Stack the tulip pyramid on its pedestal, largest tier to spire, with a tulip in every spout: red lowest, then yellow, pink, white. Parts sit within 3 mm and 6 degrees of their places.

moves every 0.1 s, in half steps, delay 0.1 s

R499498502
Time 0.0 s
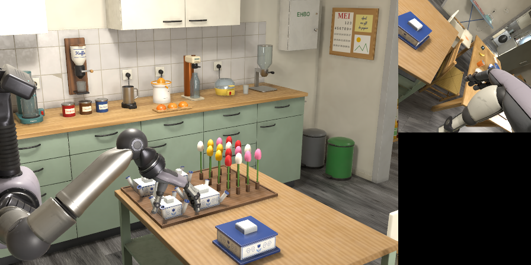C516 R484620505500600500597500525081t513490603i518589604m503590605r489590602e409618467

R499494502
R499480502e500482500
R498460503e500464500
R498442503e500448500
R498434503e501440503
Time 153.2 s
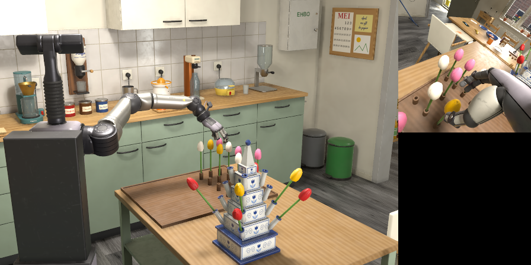C516 R523651742525594525567502425050t512508605i520570606m505570606r492534555e427603716

hold
hold
R498518496t500505500i500495500m500495500
R497538493
R497550493m500495500
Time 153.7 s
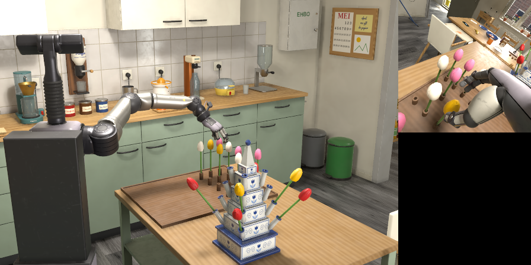C516 R523652742525594525567502425046t512510605i520568606m505568606r492534555e427604717

R498550496t500504500i500495500m500494500
R498540496t500504500i500494500m500494500
R498532496t500504500m500494500
Rt500504500i500494500m500494500
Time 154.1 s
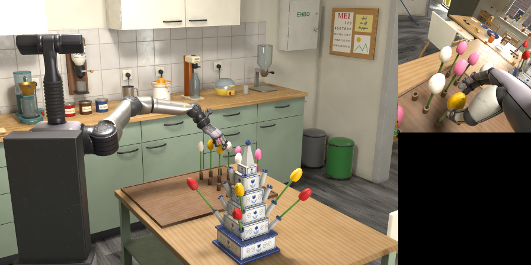C516 R523660742525594525567502426034t513515605i520562606m505561606r492534555e427607718

Rt500504500i500494500m500494500
Rt500505500i500494500m500494500
Rt500502500i500494500m500496500
Rt500500499i500494500m500500499
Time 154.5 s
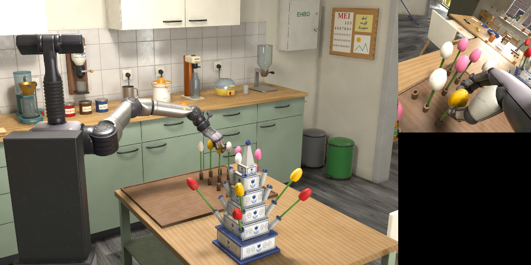C516 R523662742525594525567502425025t513518605i520555606m505556606r492534555e427607718

Rt500505499i499498499m500497498
Rt501509498i499498499m500496498r500500498
Rt501508499i499500499
Ri500498499r500500497
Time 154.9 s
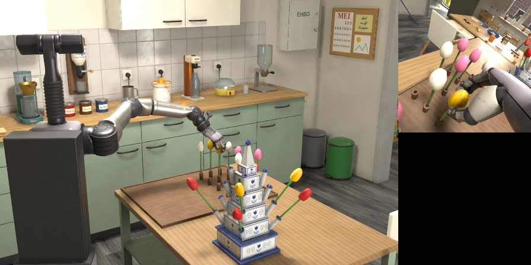C516 R523662742525594525567502425024t513518604i520554606m505555605r492534554e427607718

hold
R498486499t500506499
R498464499
R500440496e499476495
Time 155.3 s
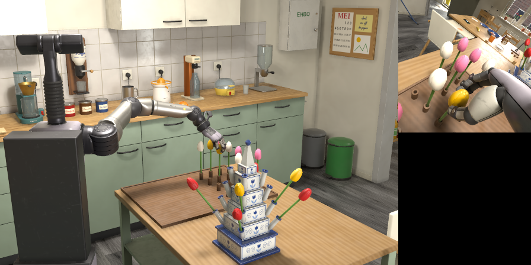C516 R523661742525594524567502425024t513518604i520554605m505555605r492534552e427607717

R502424489e497472493
R508418463495500501500e502462489
R522418420487502502500
R534424380481504505500r500501499
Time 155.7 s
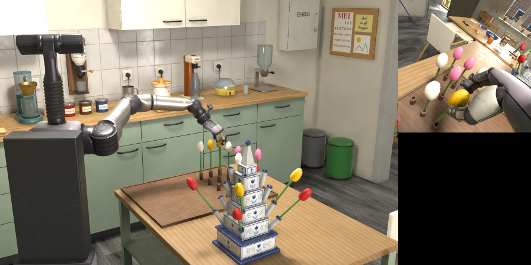C516 R524650739525594523567501426024t513518604i520554605m505555605r492534552e427601716

R540432354474506505500
R542440343470508508500
R541446341465508507500t500507499
R540454338464510506500r500500499
